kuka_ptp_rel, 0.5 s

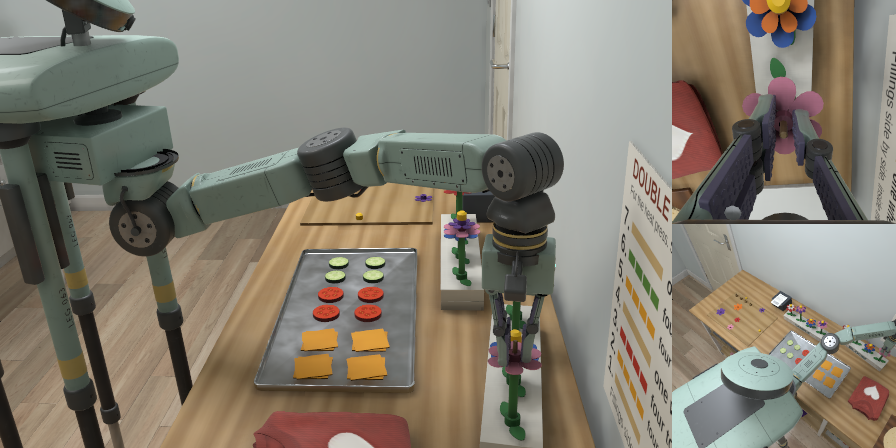R joints -13 107 92 46 76 100 50, 882 -124 968, 0 0 -100, 100 10 0, 14. Torso joints 616. Base. Camera 986 -881 1479, -38 83 -40, 92 38 -7

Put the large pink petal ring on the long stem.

PTP_REL {A1 -0.05, A2 -0.12, A3 0.08, A4 0.12, A5 0.02, A6 -0.15, A7 -0.54}
GRIP(27.0)
